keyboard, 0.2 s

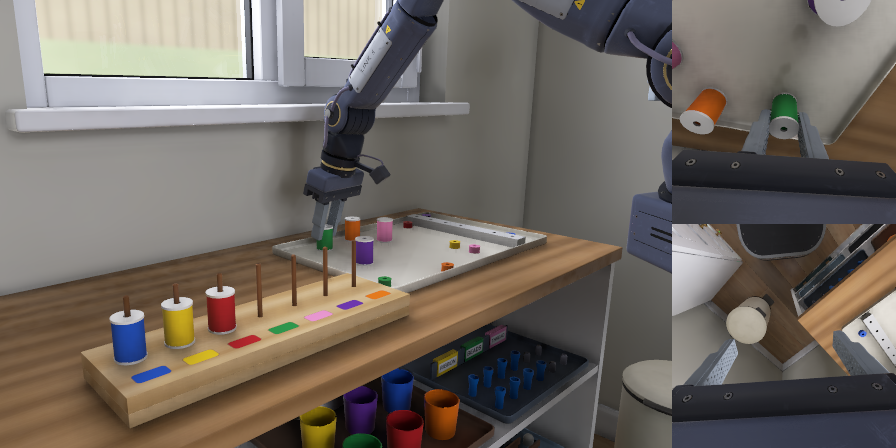R 602 -2 954, 0 100 0, -100 0 -8, 110. L -22 248 995, -20 97 16, -63 0 -77, 30. Base. Camera 289, 0 23 97, 100 0 0

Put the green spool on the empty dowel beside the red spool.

L> a1 r14 s7 q1 x4
